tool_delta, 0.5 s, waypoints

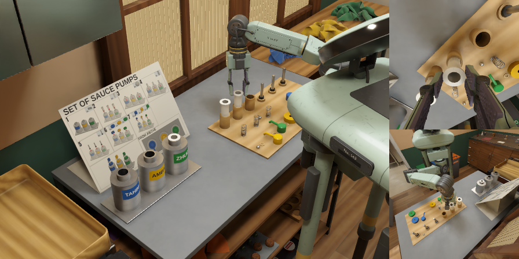R 142 910 1461, 2 99 -17, 100 0 8, 39. Base. Camera 1042, -2 60 80, 100 3 0

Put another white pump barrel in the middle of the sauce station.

R491491432501500498496 B500500500
